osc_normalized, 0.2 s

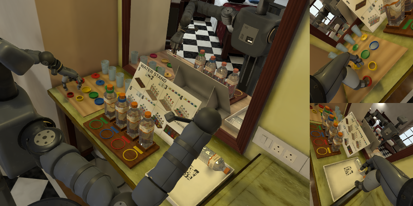R 442 -501 312, 0 0 -100, 82 57 0, 24, tips 15 20 124, 15 74 126, 6 44 74, -10 40 66, -22 39 60. L 453 330 79, 0 1 -100, -94 34 0, 49, tips 15 -15 124, 24 -79 126, 7 -79 125, -10 -40 66, -22 -39 60. Base. Camera -126 -820 966, 59 53 -62, 71 -70 7

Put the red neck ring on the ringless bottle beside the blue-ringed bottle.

[0.000, 0.000, 0.000, 0.000, 0.000, 0.000, 0.51, 0.000, 0.000, 0.000, 0.000, 0.000, 0.000, 0.000, 0.000, 0.000, 0.000, 0.000, 0.000, 0.000, 0.000, 0.000, -0.017, 0.121, -0.106, 0.000, 0.001, -0.009, -0.03, 0.000, 0.000, 0.000, 0.000, 0.000, 0.000, 0.000, 0.000, 0.000, 0.000, 0.000, 0.000, 0.000, 0.000, 0.000, 0.000, 0.000, 0.000]
